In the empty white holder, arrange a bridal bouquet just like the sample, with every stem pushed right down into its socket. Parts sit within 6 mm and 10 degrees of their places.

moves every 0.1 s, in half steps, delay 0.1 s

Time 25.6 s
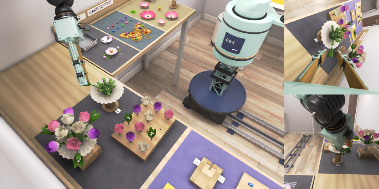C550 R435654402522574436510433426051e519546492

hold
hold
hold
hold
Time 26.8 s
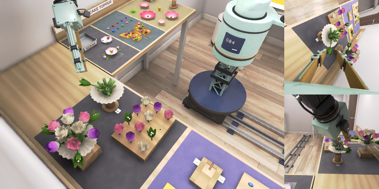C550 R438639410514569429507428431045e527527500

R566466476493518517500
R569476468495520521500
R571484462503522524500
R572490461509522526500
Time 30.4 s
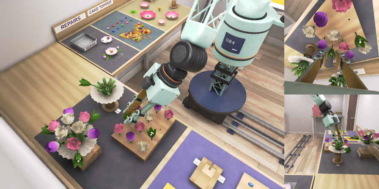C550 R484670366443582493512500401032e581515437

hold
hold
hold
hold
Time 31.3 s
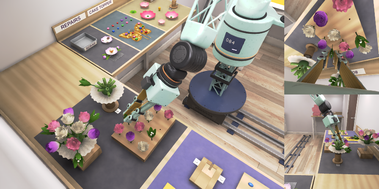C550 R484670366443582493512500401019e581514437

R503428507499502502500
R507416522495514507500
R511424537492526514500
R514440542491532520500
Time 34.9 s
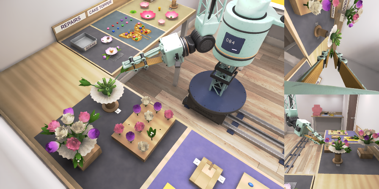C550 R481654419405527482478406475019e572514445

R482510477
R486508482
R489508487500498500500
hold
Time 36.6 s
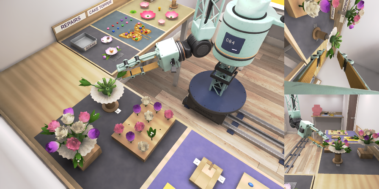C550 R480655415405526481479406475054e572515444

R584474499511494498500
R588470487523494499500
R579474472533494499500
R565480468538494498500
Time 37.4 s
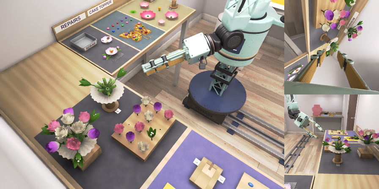C550 R508647407408536484481424438054e599500440

R554490465539490493500
R555492461537488492500
R555494461536486491500
R553498459535486488500
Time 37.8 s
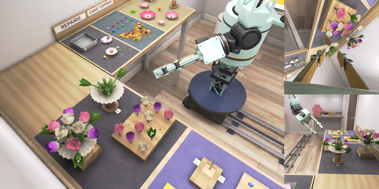C550 R521644399411544487486447417054e611494440

R555498458535484488500
R554500455535482486500
R554504455533480484500
R551508453530478485500
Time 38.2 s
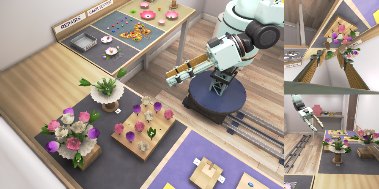C550 R532645390417554490493471405054e620490441

R551514453529478484500
R546524452530476482500
R540532447527476483500
R520552448523480485500
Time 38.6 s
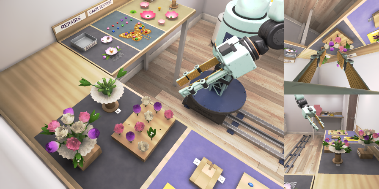C550 R542649380425565490506492401054e624490440

R498568452518486486500
R480560469510492490500
R476538488
R484516498
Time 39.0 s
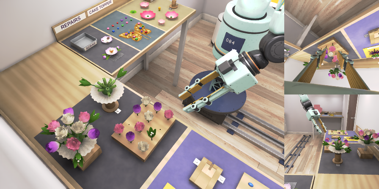C550 R540660373429570492512501401054e619497433

R492506501498498499500
hold
hold
R484516498
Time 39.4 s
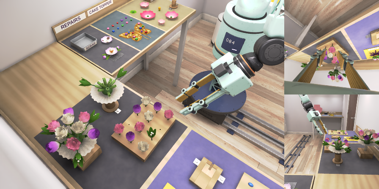C550 R539661373430571491512500401054e618497433

R468530497
R455544495
R456542496
R463536496
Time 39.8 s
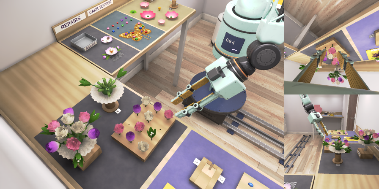C550 R532667372430571492512500401054e612504429

R471530496499498502463
R480518498
R490510497
R496504499
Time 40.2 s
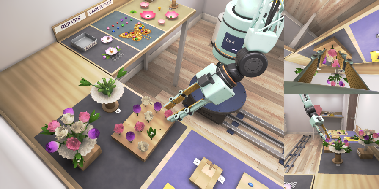C550 R527672371430570491513500401043e608508427

R498504499
hold
hold
hold
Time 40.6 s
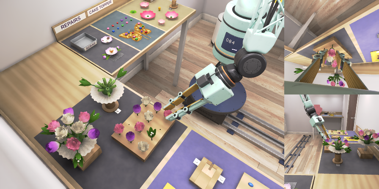C550 R527673371430570491513500401035e608508427

hold
hold
hold
hold
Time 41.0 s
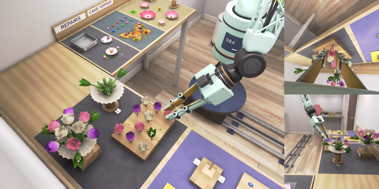C550 R527673371430570491513500401026e608508427

hold
hold
R500494500
R500482500
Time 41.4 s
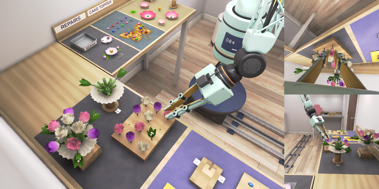C550 R526673371430570491513500401022e608508428

R500452500
R500428503499500502500
R491406516497498508500
R481400530496496519500
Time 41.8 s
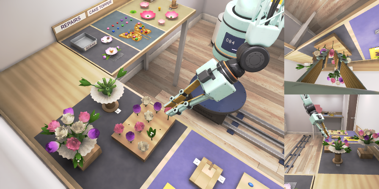C550 R527662372429570490513499401022e611499435

R469410547496494529500
R461424555496490537500
R448436563494488540500
R441442573491488537500
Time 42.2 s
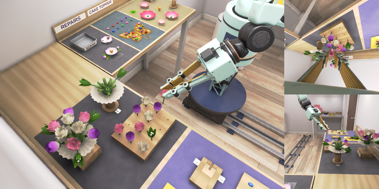C550 R520644382418555483520499402022e611491444

R434450576486488534500
R427458578482488529500
R423468578477488523500
R420474578473490517500
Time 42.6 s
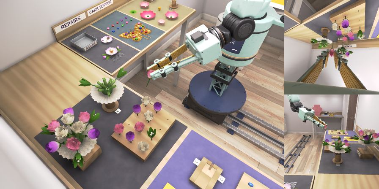C550 R506634397411535470530494405022e597491452

R419484572471490514500
R418494567469490512500
R416508553471492509500
R413522539474494506500
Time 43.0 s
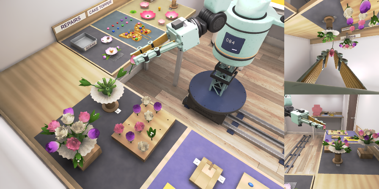C550 R490631412411521458537478410022e576498461

R430536516482496504500
R450540498489498505500
R474532489496500502500
R488522489
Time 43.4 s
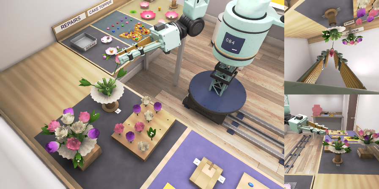C550 R476638414412513454540469414022e562509462

R498510496
hold
hold
hold
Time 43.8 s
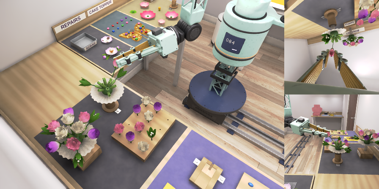C550 R475639413412514454540469414022e561510461

R497502498500498500500
R496506495
R491514491
R489522487
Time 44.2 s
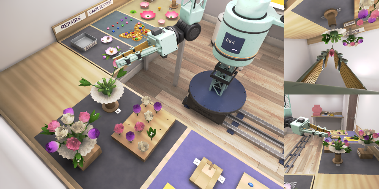C550 R475640412413514453541469414022e560511461

R486526485
R489524485
R491518489
R493514493
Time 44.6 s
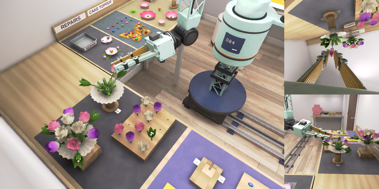C550 R472645409412514454541469414022e558516458

hold
hold
R500502500
hold
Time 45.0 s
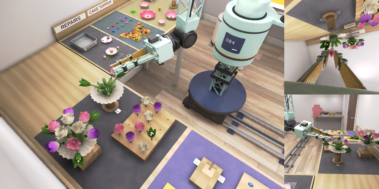C550 R472646409413513453541469414022e557517457

R500502500501500498535
R500502500
hold
R498500499500500500500
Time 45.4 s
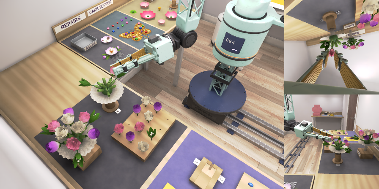C550 R472646409413514453541469414042e557517458

hold
R500500500
hold
hold
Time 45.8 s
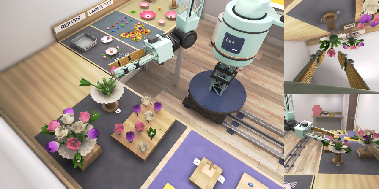C550 R472646409413514453541469414057e557517458

hold
hold
R513498506
R530496516
R556490528504500498500
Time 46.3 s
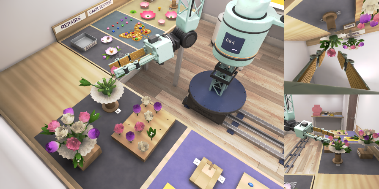C550 R473646410413514453541469414057e558516458

R576488535508502496485
R590486532516506494500
R593488522526508494500
R591492506535512493500
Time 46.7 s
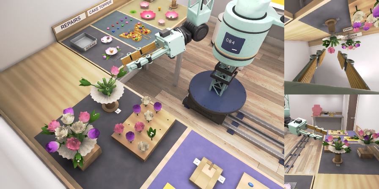C550 R489643416412520456539475411051e569507456

R590496495536514491500
R591500476535514488500
R594502464533514484500
R593504448528516481500
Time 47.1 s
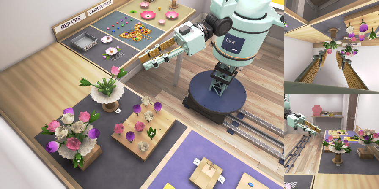C550 R507643414411534469531495405042e593495450

R590508436523516477500
R582516426518514471500
R575520418512512467500
R560528415504512463500
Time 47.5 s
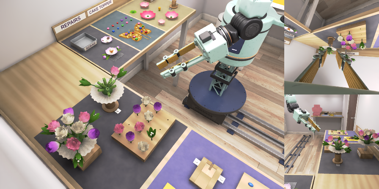C550 R525645401415551484521505402042e614489446

R544540414498510462500
R512554425496508468500
R485562442496506478500
R470556466496504488500
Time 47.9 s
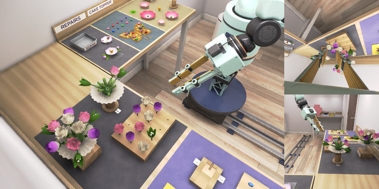C550 R532654385427568491514502401042e614493440

R470536486
R481514499
hold
R499500502498498499500
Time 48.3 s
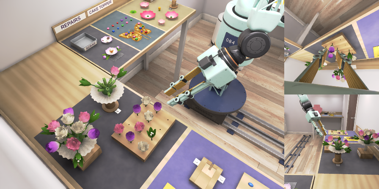C550 R527660382429570492512500401042e610496438

hold
hold
R484516498
R469530495
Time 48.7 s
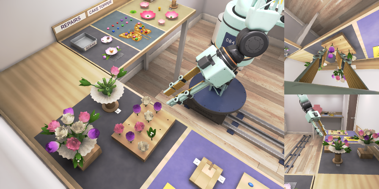C550 R527660382430571491513500401042e609496438

R456546493
R457542494
R462538495
R472530495500498500472
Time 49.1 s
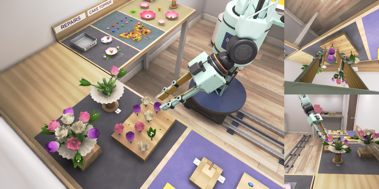C550 R519669381430571492512500401042e602504434

R482518497
R488510499
hold
R498502499
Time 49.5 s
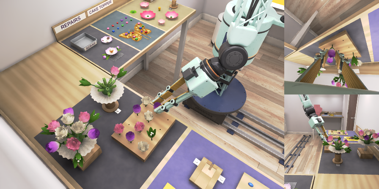C550 R515672380430571491513500401030e599506433

hold
hold
hold
hold
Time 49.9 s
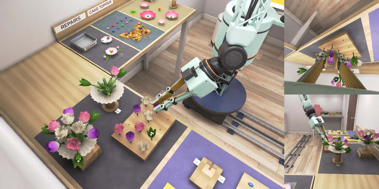C550 R515672380430571491513500401018e599506433

hold
R500492500
R500480500
R500452503
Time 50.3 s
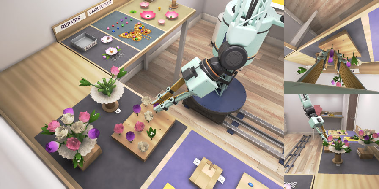C550 R515671380430571491513500401018e600505434

R499426504496500502500
R491406516489500505500
R480396528483500507500
R468398541474498509500
